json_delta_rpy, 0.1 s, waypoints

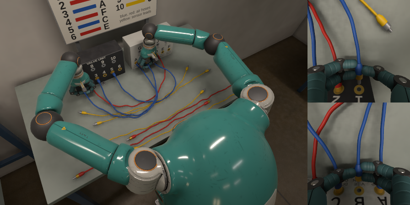R 611 -99 41, 5 1 -100, -5 100 1, 7, tips 0 -13 129, 12 11 131, -12 11 130. L 611 265 39, 6 -1 -100, 6 100 0, 7, tips 0 13 129, 12 -11 130, -12 -11 130. Base. Camera -64 307 850, 46 -31 -83, -53 -85 3

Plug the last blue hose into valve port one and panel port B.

{"right": {"position": {"x": 2.0, "y": 0.1, "z": 0.0}, "rotation": {"roll": 0.0, "pitch": -0.3, "yaw": -0.1}, "grip": 0.00, "thumb": {"thumb_x": 0.0, "thumb_y": 9.7, "thumb_z": -5.7}, "index": {"index_x": 0.0, "index_y": -9.0, "index_z": -5.9}, "middle": {"middle_x": 0.0, "middle_y": -8.7, "middle_z": -4.5}}, "left": {"position": {"x": 2.8, "y": 0.4, "z": 0.7}, "rotation": {"roll": 0.4, "pitch": -0.4, "yaw": 0.7}, "grip": 0.00, "thumb": {"thumb_x": 0.0, "thumb_y": -10.6, "thumb_z": -6.2}, "index": {"index_x": 0.0, "index_y": 8.8, "index_z": -5.0}, "middle": {"middle_x": 0.0, "middle_y": 8.7, "middle_z": -4.4}}, "base": {"forward": 0.4, "left": 0.4, "turn_left": 0.0}}
